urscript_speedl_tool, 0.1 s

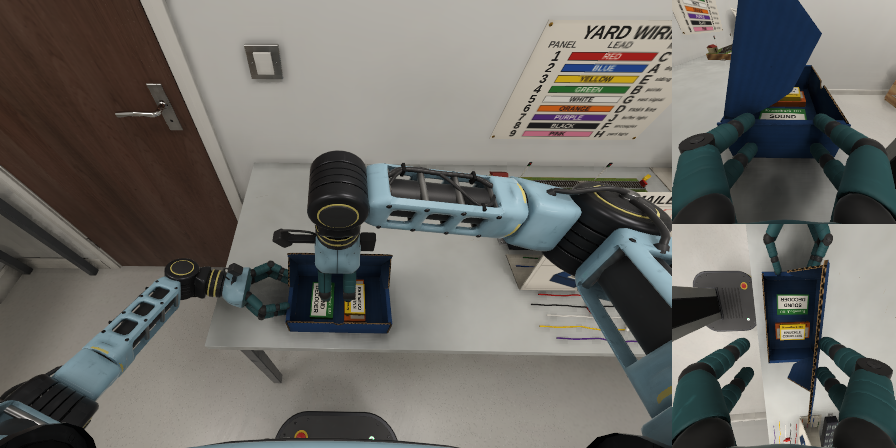R 3 460 240, 0 100 7, 2 -7 100, 71, tips 18 -43 131, 19 44 131, -19 44 131, -19 -43 131. L -119 642 281, 96 29 -1, -1 0 -100, 60, tips 19 38 131, 19 -38 131, -19 -38 131, -19 38 131. Base. Head 1 53. Camera 1502, 0 80 60, 100 0 0

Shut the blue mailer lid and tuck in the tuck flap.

speedl(in_tool([0.053, -0.166, 0.102, 0.11, 0.02, 0.02]), a=5) # right
rq_move(94) # right
set_thumb([0.000, 0.000, 0.000]) # right
set_index([0.000, 0.000, 0.000]) # right
set_middle([0.000, 0.000, 0.000]) # right
set_ring([0.000, 0.000, 0.000]) # right
speedl(in_tool([0.000, 0.000, 0.000, 0.00, 0.00, 0.00]), a=5) # left
rq_move(118) # left
set_thumb([0.000, 0.000, 0.000]) # left
set_index([0.000, 0.000, 0.000]) # left
set_middle([0.000, 0.000, 0.000]) # left
set_ring([0.000, 0.000, 0.000]) # left
set_base([0.000, 0.000, 0.00])
set_head([0.00, 0.00])
